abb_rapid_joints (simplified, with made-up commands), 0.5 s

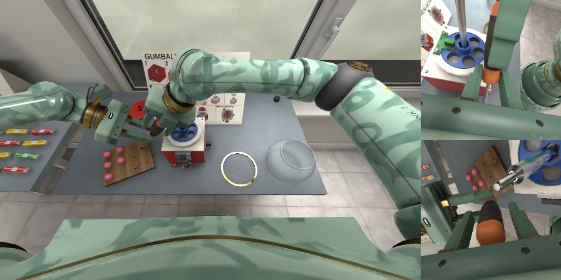R joints 90 10 -84 106 98 -70 -65, 389 150 230, -2 61 -79, 0 -79 -61, 54. L joints 101 75 -110 123 144 -49 121, 388 178 200, -2 -80 -60, -100 2 0, 26. Torso joints 279. Base. Head 0 60. Camera 157 0 558, 50 0 -86, -1 -100 0
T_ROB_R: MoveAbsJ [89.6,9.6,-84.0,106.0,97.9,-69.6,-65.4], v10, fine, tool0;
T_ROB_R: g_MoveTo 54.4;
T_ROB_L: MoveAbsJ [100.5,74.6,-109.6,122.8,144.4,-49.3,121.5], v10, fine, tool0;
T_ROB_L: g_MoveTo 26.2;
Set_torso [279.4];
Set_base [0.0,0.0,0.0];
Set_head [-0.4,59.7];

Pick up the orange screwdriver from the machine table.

T_ROB_R: MoveAbsJ [89.6,9.6,-84.0,106.0,98.1,-69.6,-65.5], v10, fine, tool0;
T_ROB_R: g_MoveTo 19.0;
T_ROB_L: g_MoveTo 0.0;
Set_base [0.2,-0.2,0.0];
